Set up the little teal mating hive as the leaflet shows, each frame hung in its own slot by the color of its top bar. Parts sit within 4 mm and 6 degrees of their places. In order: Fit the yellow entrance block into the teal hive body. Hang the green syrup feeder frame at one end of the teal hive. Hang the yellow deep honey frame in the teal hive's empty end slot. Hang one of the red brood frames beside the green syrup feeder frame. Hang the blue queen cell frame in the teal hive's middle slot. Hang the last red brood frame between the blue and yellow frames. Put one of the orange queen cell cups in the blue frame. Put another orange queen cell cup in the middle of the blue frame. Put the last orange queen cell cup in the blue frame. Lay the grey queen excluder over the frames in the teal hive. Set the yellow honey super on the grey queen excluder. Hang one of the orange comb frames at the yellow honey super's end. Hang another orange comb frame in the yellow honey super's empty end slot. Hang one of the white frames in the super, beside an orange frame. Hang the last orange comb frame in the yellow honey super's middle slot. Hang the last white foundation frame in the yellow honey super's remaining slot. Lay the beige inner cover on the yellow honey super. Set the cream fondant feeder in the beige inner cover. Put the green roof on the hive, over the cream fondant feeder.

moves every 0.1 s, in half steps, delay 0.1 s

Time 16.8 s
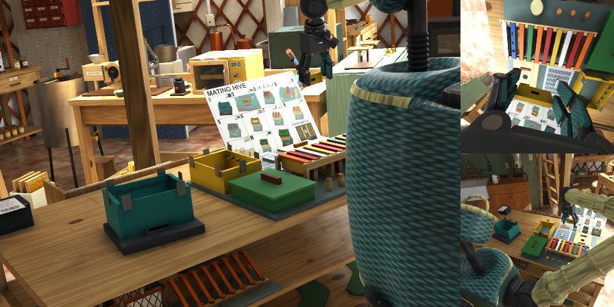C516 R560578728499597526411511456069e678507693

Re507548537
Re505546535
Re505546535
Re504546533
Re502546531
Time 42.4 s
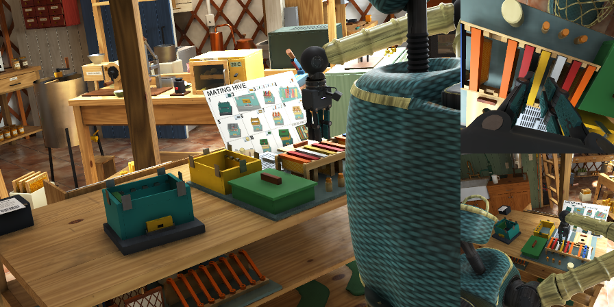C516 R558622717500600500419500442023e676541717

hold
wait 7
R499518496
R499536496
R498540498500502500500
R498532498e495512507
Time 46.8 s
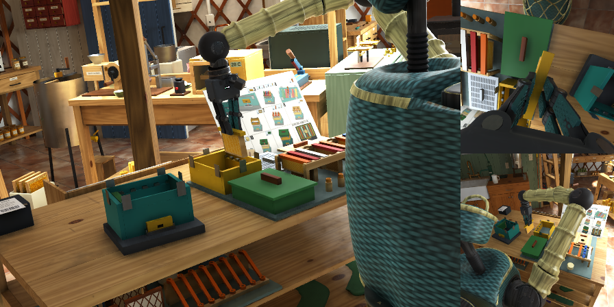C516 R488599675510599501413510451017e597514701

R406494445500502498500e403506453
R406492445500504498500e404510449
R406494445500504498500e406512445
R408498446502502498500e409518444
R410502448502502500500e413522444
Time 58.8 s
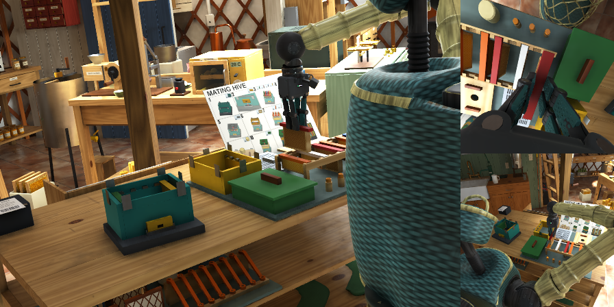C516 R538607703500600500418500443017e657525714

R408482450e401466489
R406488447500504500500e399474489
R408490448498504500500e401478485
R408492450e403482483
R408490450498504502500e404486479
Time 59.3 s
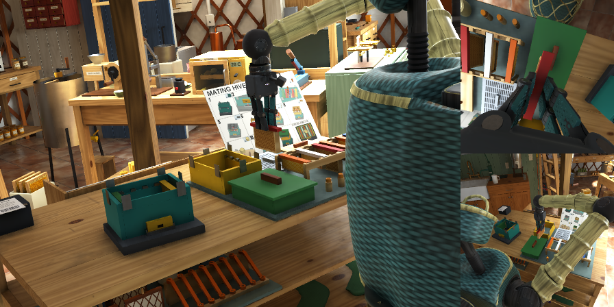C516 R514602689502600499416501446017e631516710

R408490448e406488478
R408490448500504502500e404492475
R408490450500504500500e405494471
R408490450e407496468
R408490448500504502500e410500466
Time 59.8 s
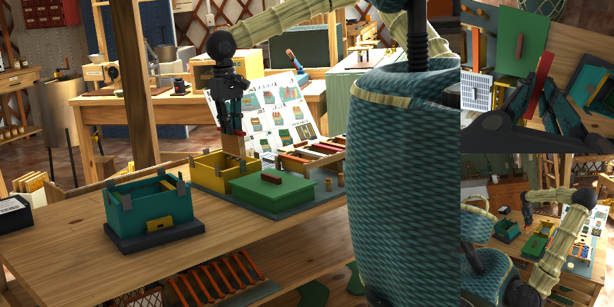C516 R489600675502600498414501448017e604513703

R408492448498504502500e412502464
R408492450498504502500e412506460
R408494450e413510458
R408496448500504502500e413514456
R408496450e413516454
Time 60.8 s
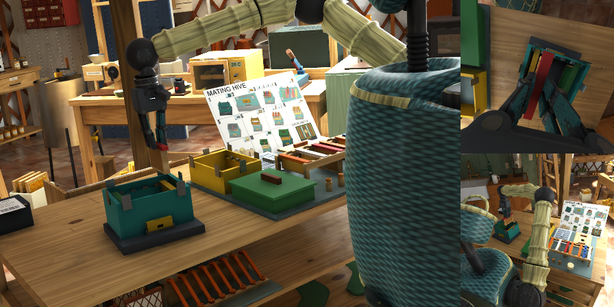C516 R438597647503600496411500454017e555520678

R425516458500502502500
R442524468500502502500
R464526483
R483524494
R496514499
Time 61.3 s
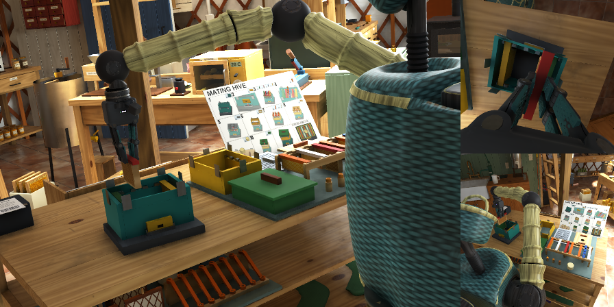C516 R422603637503600495410500455017e538529665

hold
hold
R500500500
hold
hold
R502500500
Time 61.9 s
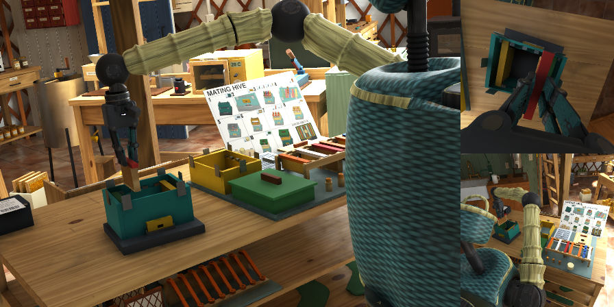C516 R422604637502600495411500455017e538530665

hold
R502500502
hold
hold
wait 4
R500506498
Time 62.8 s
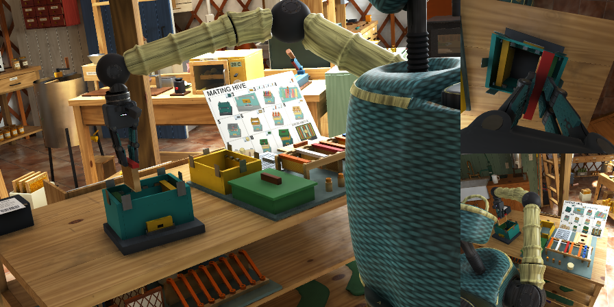C516 R422604638502600495410500455017e538529665

R500516498
R500532498e495516507
R500544498e494520511
R503552496e493520509
R503552494e493518507
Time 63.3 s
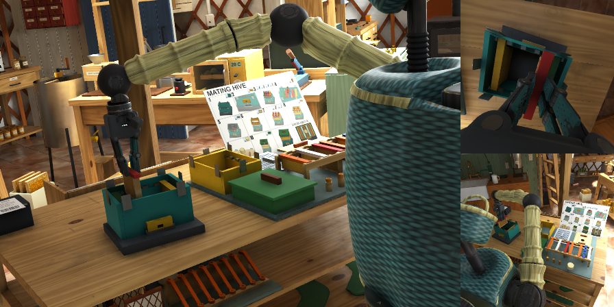C516 R422612637502600495410500455017e537532666

R503548494e493516505
R500538498e495514505
R500530502
R499522504
R500520502504500503500
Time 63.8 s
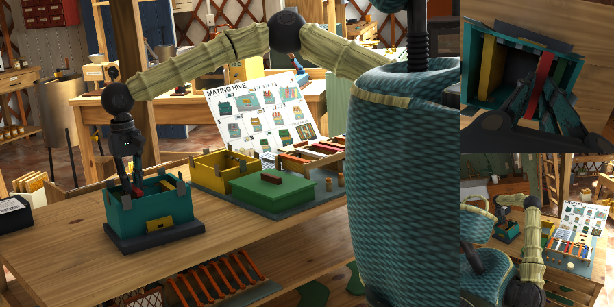C516 R423623637502600495411500455017e535537668

R500520498508500503500
R502520498508500503500
R502518498506500503500
R500510500
R500504498
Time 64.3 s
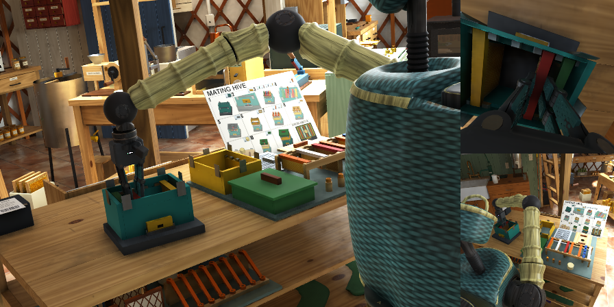C516 R423629637500600500411500455017e535536666

hold
hold
hold
R500502500500500500510
R500502500500500500504
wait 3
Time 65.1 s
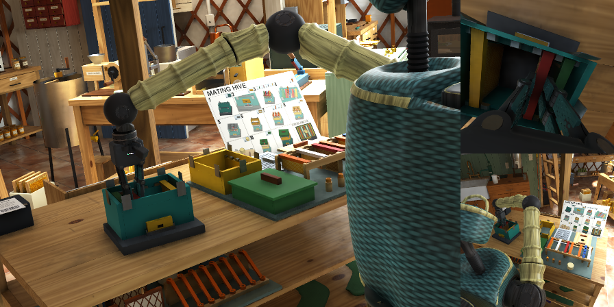C516 R423629637500600500410500455017e534537666

hold
hold
hold
R500488500
R500472500e508492503
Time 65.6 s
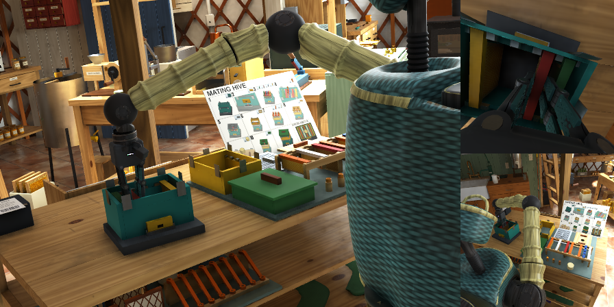C516 R423629637500600500410500455022e534537666

R504454503e514482504
R511440508e520470503
R532440518e538460517
R562454534e559456542
R584470551500498500500e575456558
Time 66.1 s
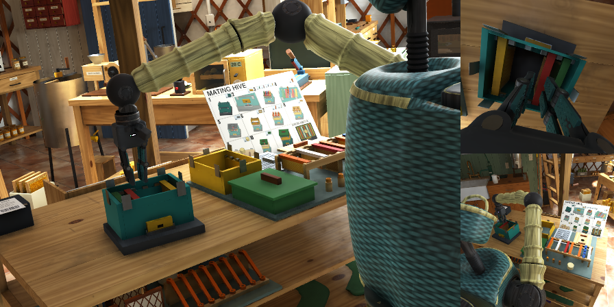C516 R428616639500600501410500455022e539530668

R593486559e581460561
R593496557e583468559
R592500554498498498500e583474557
R593500557500496498500e584476555
R595502559e586480554
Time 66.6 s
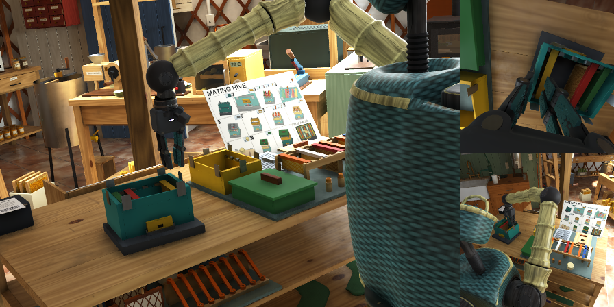C516 R452613655499600500411499454022e561520684

R595502557498498498500e586484550
R593502557498498498500e589486546
R593502557500498498500e589488542
R593502557500498498500e590492540
R594502555500496498500e592496538
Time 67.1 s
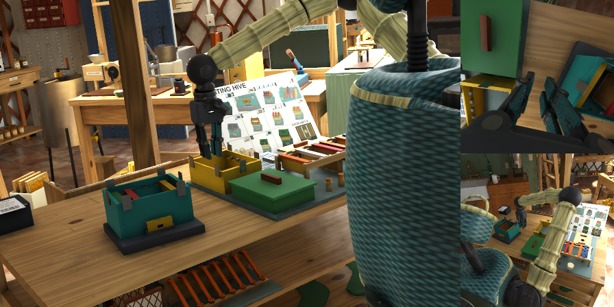C516 R478614670499600500412499452022e586515697

R593502557e592500534
R593504557500498498500e595502533
R591502556e595504529
R592502554500498498500e595506527
R591504556e598510523
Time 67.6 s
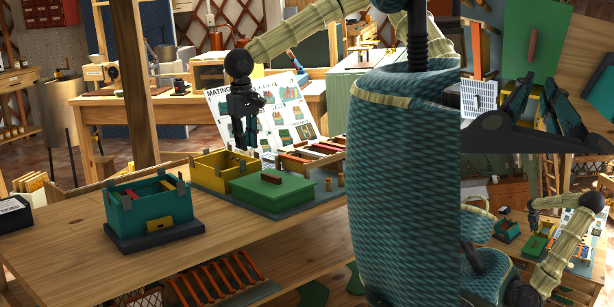C516 R503614686499600501413499450022e612515707

R591504556500498498500e598514519
R593504557500496498500e601518517
R593502557e601520513
R591502556500498498500e602522509
R592502554500498498500e600526507
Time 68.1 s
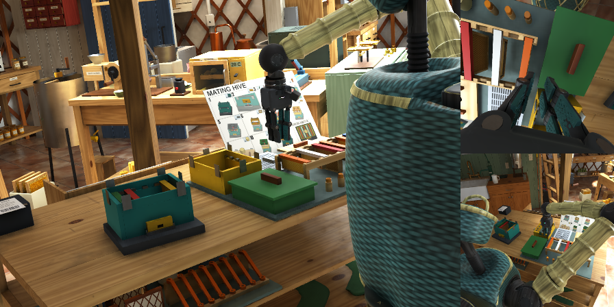C516 R528615701499600500415500448022e640519712

R591502556500498498500e600528503
R591502556500498498500e599532499
R591502556500498498500e600534495
R593504557500498498500e596538492
R591502556500496498500e594542490
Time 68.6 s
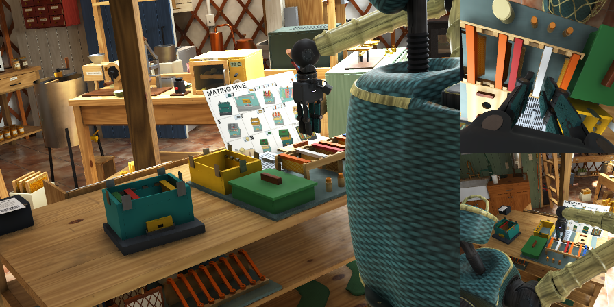C516 R554616717499600500416499446022e668528713

R591502556e593546486
R591502556e589548483
R591504556500498498500e585552483
R591504556e581554480
R584508551502498498500e569554481
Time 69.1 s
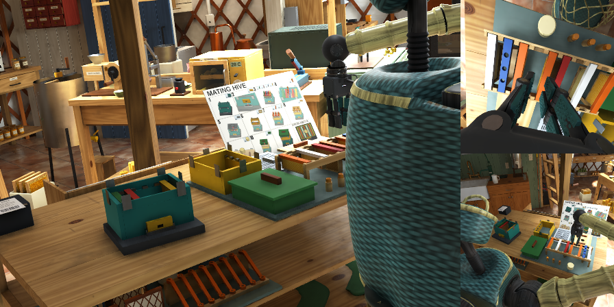C516 R579617733499600499417499444022e694542709

R571516544502498498500
R550520533
R530522520
R513516510
hold
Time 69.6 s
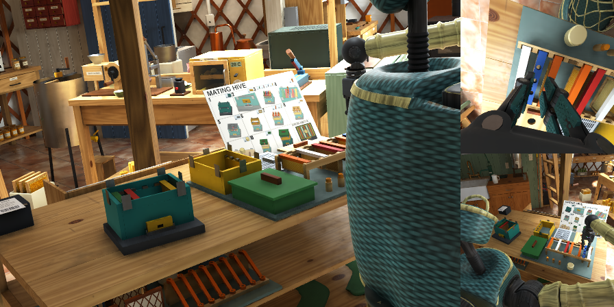C516 R593622742499600500418499443022e708554705

R500500500
hold
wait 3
R496498497
hold
hold
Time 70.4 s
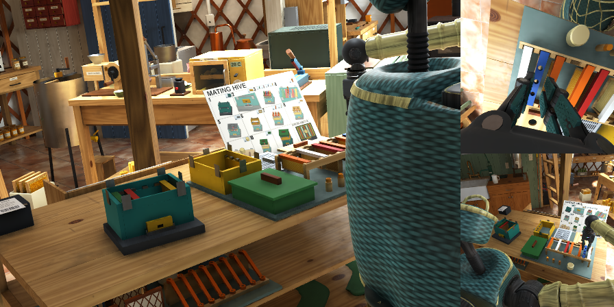C516 R594622742500600500418500443022e708554705

hold
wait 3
R500518500500498500500
R502538500
R502542500
R502532500
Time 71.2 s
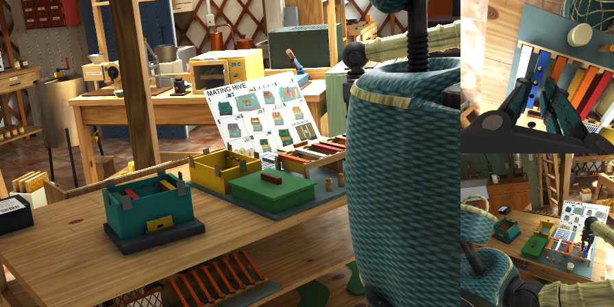C516 R594626742500600500418500442022e708555706

R500524500e495510505
R498520498e497512506
R498512498
hold
hold
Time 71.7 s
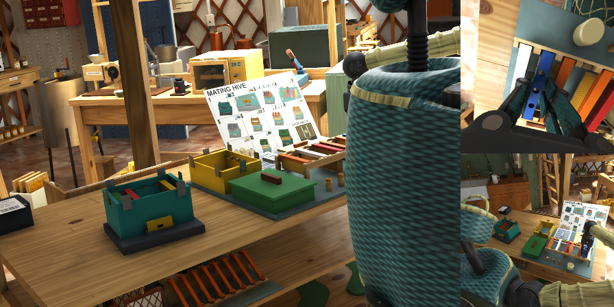C516 R594633742500600500418500442022e708557707

R500498500500500498488
hold
hold
R498500498
hold
hold
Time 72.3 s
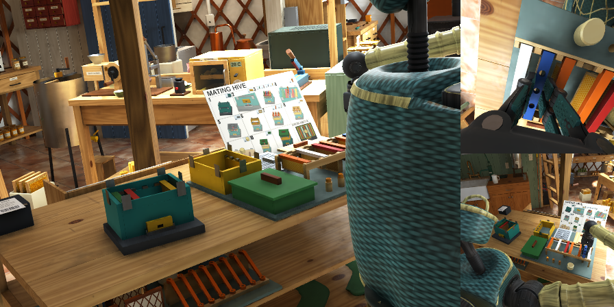C516 R594633742501600500418501442017e707557707

hold
R500476500
R500448500
R498418498
R495404495e499474490
R479406487e484464496
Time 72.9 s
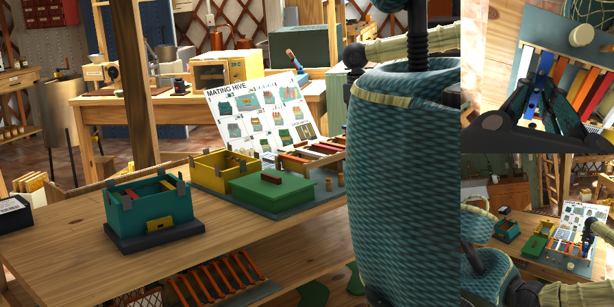C516 R594623742500600500418500442017e708554705

R459420476
R433446461
R414470448498502500500
R407486443498504500500e423442516
R407492443e421450518
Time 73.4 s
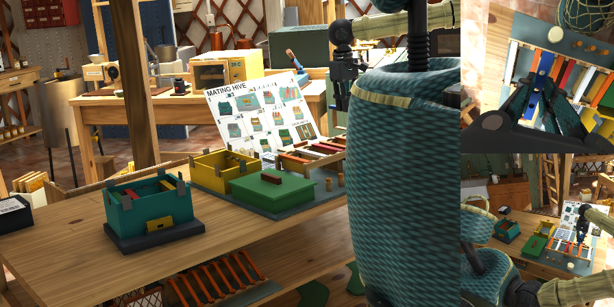C516 R581605734501600500418501443017e697539706

R409494444498502502500e418450513
R407494441498502502500e414452511
R405494441500504502500e412456509
R407494441e408458506
R409494444498502502500e407462504
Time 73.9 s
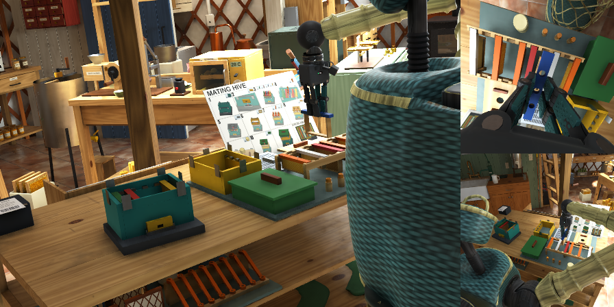C516 R555603718502600499416501445017e673525709

R407494443498502502500e405466500
R407494443498504502500e404468497
R407494443e402470493
R407492443500502502500e402474491
R407494443500502500500e401480489
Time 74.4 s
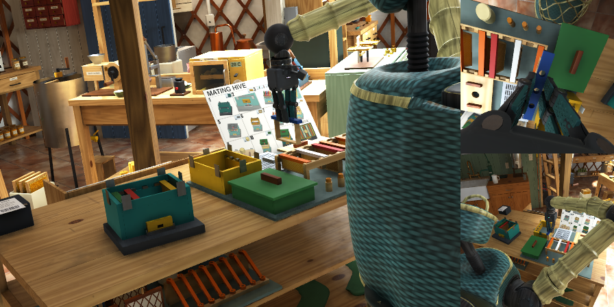C516 R530601703502600498415500447017e646515709

R407494443498504500500e401482485
R407494443e404484481
R407494443500502502500e406488480
R406494445500502502500e406490478
R404494445500504502500e407492474
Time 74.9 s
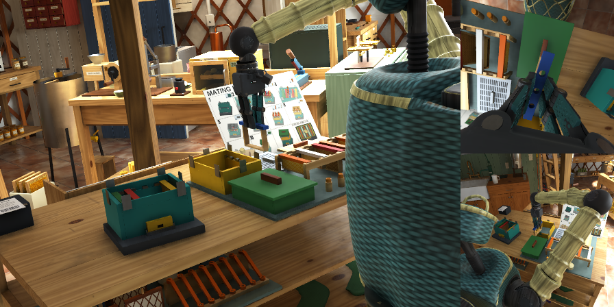C516 R505600687502600498414501449017e619510704

R407494443e407496472
R407494443498502502500e407500468
R406494445498502502500e410502466
R407494443500504502500e410508464
R407496443e410510460
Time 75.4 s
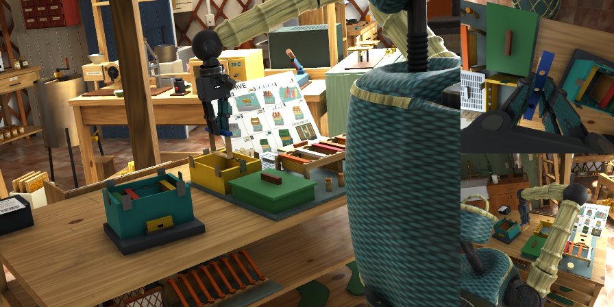C516 R480598672503600496413500451017e593509695

R406496445500502502500e411512458
R407496443498502502500e411516456
R406498445e413520452
R406500445500502502500e414524450
R406500445500504502500e414526448
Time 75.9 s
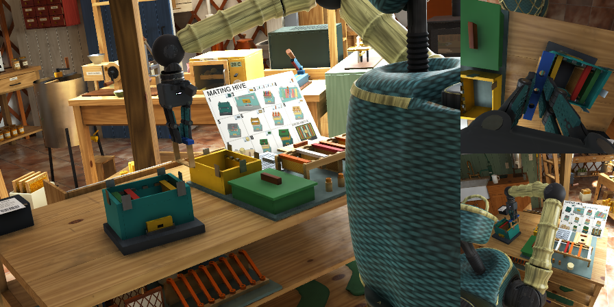C516 R454597656503600496412500453017e568513683

R410504446e418530447
R421514453e430532452
R438524464e442532462
R464528479500502500500e464524479
R485526492e483516494
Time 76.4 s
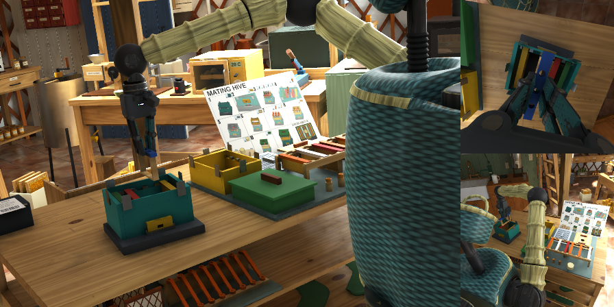C516 R432600642502600495411500454017e547521669

R494516499
hold
hold
R502498500
hold
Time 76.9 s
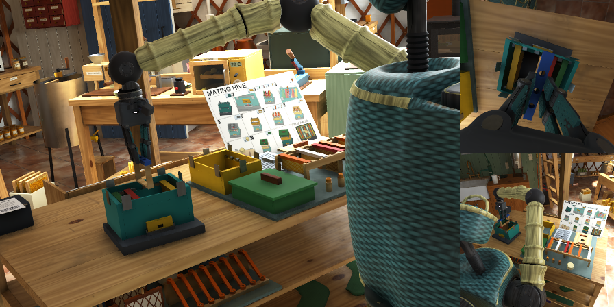C516 R430604641503600495411500455017e545523668

hold
hold
hold
hold
hold
R502500500
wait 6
R500508500500500502500
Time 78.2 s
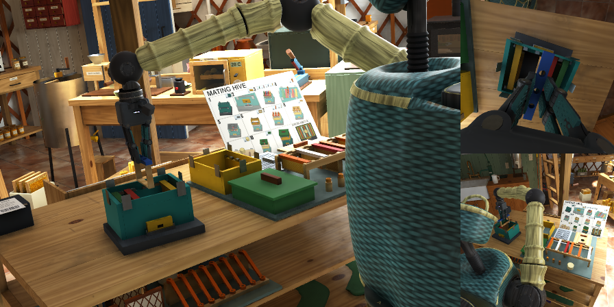C516 R430604641503600495411500455017e545523668

R498518500
R498532500
R500546498
R503554496e493520509
R503554496e492522511
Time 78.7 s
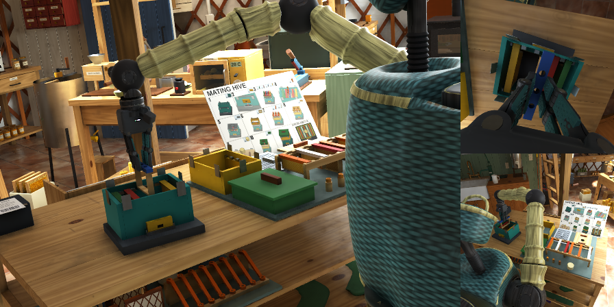C516 R430611641502600495411499455017e544525669

R502546498e493518507
R500538498e493514505
R500530500e494512503
R499524504e496510503
R499522504504500503500e498504500
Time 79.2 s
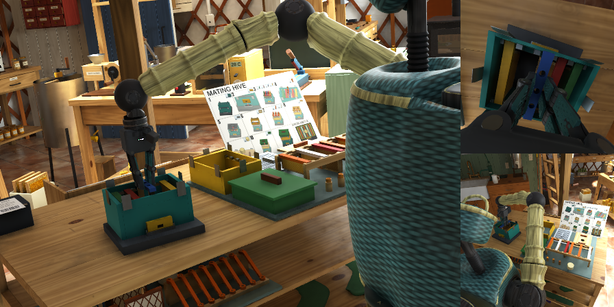C516 R430623641502600495411499455017e542530671

R502522500508500503500
R500518498508500503500
R500516498504500503500
R500512498502500502500
R500508500
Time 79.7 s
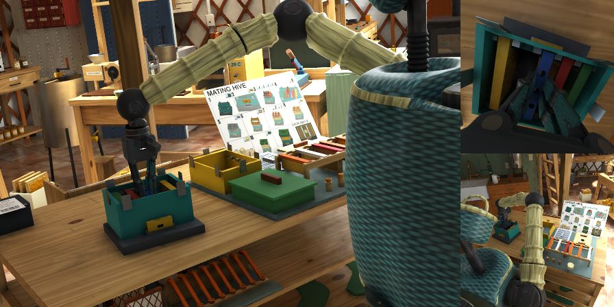C516 R430628641500600500411499455017e541530669

hold
hold
R500502500502500500510
R500502500502500500504
hold
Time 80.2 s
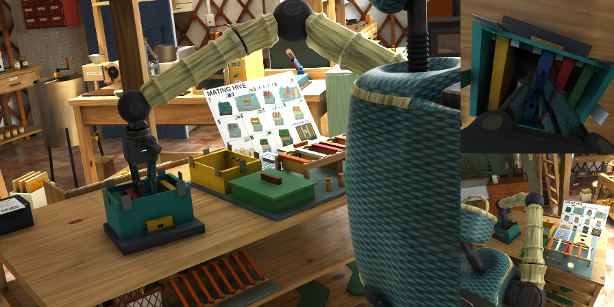C516 R430629641499600500411499455017e541530669

hold
hold
hold
R502488498
R502472498
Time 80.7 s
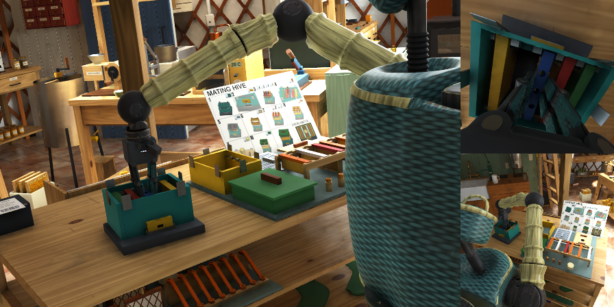C516 R430629641499600500411499455021e540530669

R504452503e514482502
R511436508e523474507
R534438521e542462520
R565454539500498500500e564456537
R588474552e580458551
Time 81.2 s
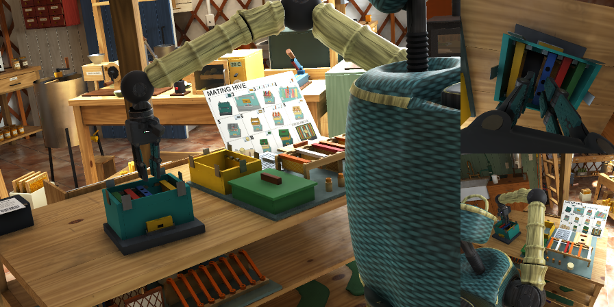C516 R436616644499600501411499455021e546523671

R595488557498498500500e584466555
R595496557498496498500e584472555
R596502555e584478551
R598502555500498498500e586480550
R597502557500496498500e589484548
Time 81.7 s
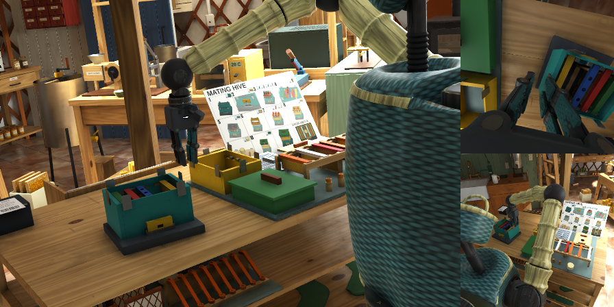C516 R461613659499600500412499453021e569513685

R595502557e589486544
R595502557500498498500e592490540
R595502557500496498500e592494538
R597504557e592496536
R595504557500498498500e594498535
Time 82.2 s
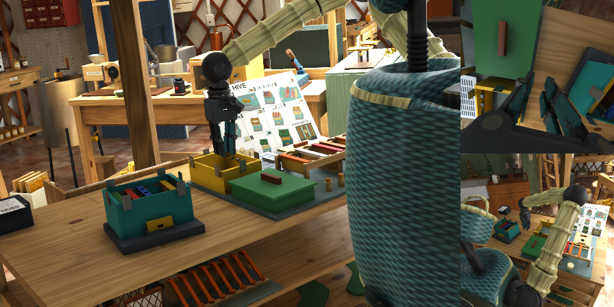C516 R487614675498600500414499450021e595510697

R595506557500496498500e595504531
R596504555e597506527
R595504557498498498500e600510525
R595504557498496498500e600512523
R595504557500496498500e600516519
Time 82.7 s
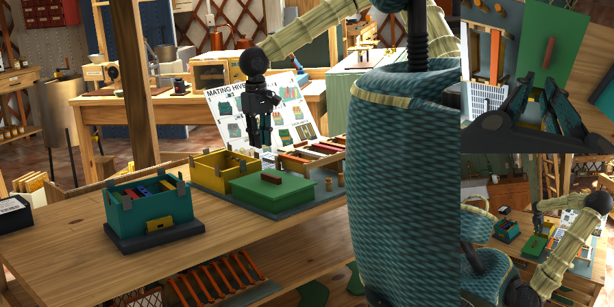C516 R514615691499600500415499448021e622511705

R594502555e601518515
R596504555500498498500e601524511
R595504557500496498500e602526507
R595504557e602530505
R593504557500496498500e601532501
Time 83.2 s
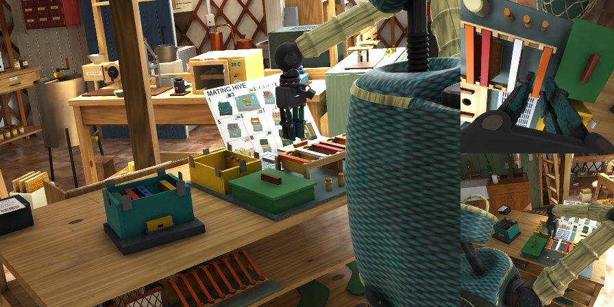C516 R540616706499600500417499445021e651517710

R593506557e599536497
R586510552500498498500e589538496
R575514546502498498500e575538498
R554520533
R532524520500498498500
